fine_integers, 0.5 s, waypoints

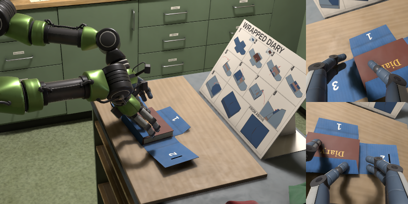R 493 -94 63, 57 -1 -82, 33 -91 24, 41, tips 0 -30 146, 12 29 147, -12 29 146. L 527 49 58, 55 1 -83, -23 -96 -16, 51, tips 0 35 146, 12 -33 146, -12 -33 146. Base. Camera 214 -1104 799, 24 82 -52, 96 -26 3
49347,-9432,6343,28164,5966,8747,4128,0,-2958,14590,1152,2863,14669,-1151,2897,14647,52730,4904,5835,-28945,4124,-8729,5065,0,3470,14576,1151,-3320,14645,-1152,-3290,14610,0,0,0

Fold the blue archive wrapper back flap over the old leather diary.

49338,-9483,5934,28150,5944,8737,4261,0,-3058,14490,1151,2812,14631,-1152,2931,14653,59577,2314,7586,-30720,6821,-9301,5164,0,3486,14545,1151,-3330,14638,-1151,-3324,14616,23,11,2
